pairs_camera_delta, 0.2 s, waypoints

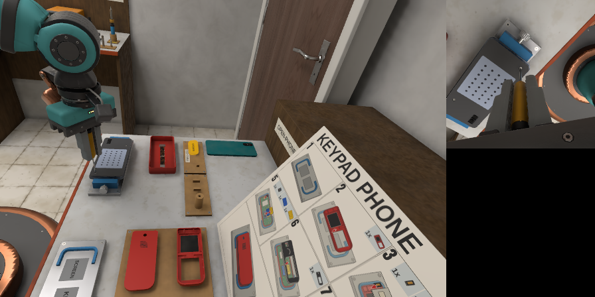R -283 7 534, -15 81 57, -48 44 -76, 14. Camera 450, 15 -81 -57

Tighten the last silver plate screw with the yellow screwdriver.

position x=-1 y=+3 z=+2 rotation rx=-5.8 ry=+30.6 rz=+21.8 grip=-14
